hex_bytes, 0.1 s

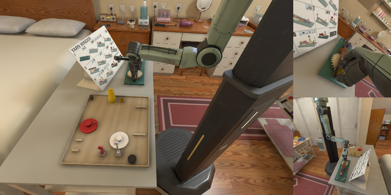R -57 552 773, 0 100 -1, 8 1 100, 18, tips 19 37 148, 30 73 149, 8 75 149, -13 51 67. Base. Camera 630, 4 70 71, 100 -5 0

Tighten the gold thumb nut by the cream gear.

7FC8078017F77FEA35F7F800800800800800800800800800800800800800800800
